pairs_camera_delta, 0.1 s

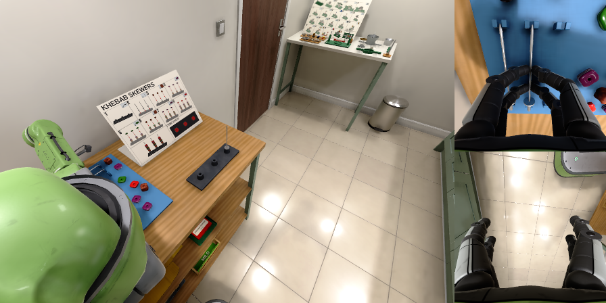R 546 516 542, 0 70 72, -88 -34 33, 126, tips 18 -74 147, 18 74 147, -18 74 147, -18 -74 147. L -585 120 800, 0 70 72, 81 42 -40, 0, tips 18 8 146, 18 -8 147, -18 -8 146, -18 8 147. Base. Head 29 46. Camera 1548, 0 -70 -72

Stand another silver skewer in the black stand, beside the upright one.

R: position x=+0 y=+0 z=+0 index index_x=+0 index_y=+0 index_z=+0 middle middle_x=+0 middle_y=+0 middle_z=+0 | L: position x=+0 y=-1 z=-2 thumb thumb_x=+0 thumb_y=-5 thumb_z=-2 index index_x=+0 index_y=+8 index_z=-4 middle middle_x=+0 middle_y=+6 middle_z=-3 ring ring_x=+0 ring_y=-7 ring_z=-3 | base forward=+0 left=+0 turn_left=+0.0 | head pan=-0.1 tilt=+0.0
